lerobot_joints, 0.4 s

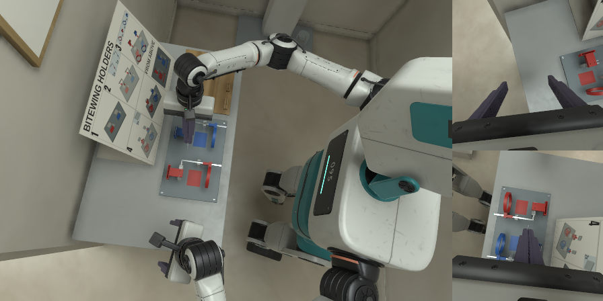R joints 77 18 -61 76 -93 98 -47, 515 -26 131, -9 33 -94, 98 21 -2, 1. L joints 102 65 -94 124 -100 84 64, 455 277 136, 34 3 -94, 8 -100 0, 98. Torso joints 363. Base. Camera 406 229 960, -2 -30 -95, -94 -32 11
{"right_j1.pos": 77.5, "right_j2.pos": 18.0, "right_j3.pos": -61.3, "right_j4.pos": 75.8, "right_j5.pos": -92.8, "right_j6.pos": 98.0, "right_j7.pos": -46.7, "right_grip.pos": 0, "left_j1.pos": 102.1, "left_j2.pos": 65.3, "left_j3.pos": -94.2, "left_j4.pos": 123.7, "left_j5.pos": -99.7, "left_j6.pos": 84.0, "left_j7.pos": 63.8, "left_grip.pos": 77, "t1.pos": 362.9, "forward.pos": 0.0, "left.pos": 0.0, "turn_left.pos": 0.0}

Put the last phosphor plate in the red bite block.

{"right_j1.pos": 80.8, "right_j2.pos": 1.2, "right_j3.pos": -65.0, "right_j4.pos": 54.9, "right_j5.pos": -96.2, "right_j6.pos": 92.3, "right_j7.pos": -51.4, "right_grip.pos": 0, "left_j1.pos": 102.1, "left_j2.pos": 65.3, "left_j3.pos": -94.2, "left_j4.pos": 123.7, "left_j5.pos": -99.7, "left_j6.pos": 84.0, "left_j7.pos": 63.7, "left_grip.pos": 77, "t1.pos": 362.9, "forward.pos": -0.2, "left.pos": 0.0, "turn_left.pos": 0.0}
